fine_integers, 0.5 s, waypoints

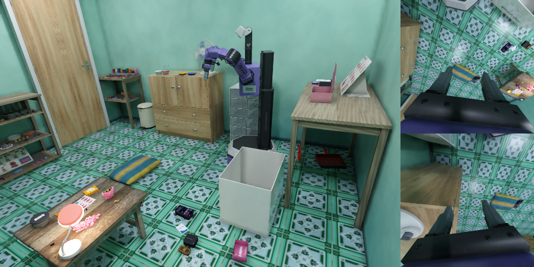R 425 -420 584, 20 0 -98, 0 100 0, 67. L 415 171 603, 20 0 -98, 0 100 0, 67. Base. Camera 132 2108 950, 17 -90 -40, -99 -16 -7
42520,-41990,58357,6,29353,-39,6705,41499,17052,60317,1,29360,13,6681,0,0,0

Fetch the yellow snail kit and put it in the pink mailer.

42411,-42001,58354,5,29346,-25,6705,41364,17034,60403,5,29355,27,6681,3970,-88,-342
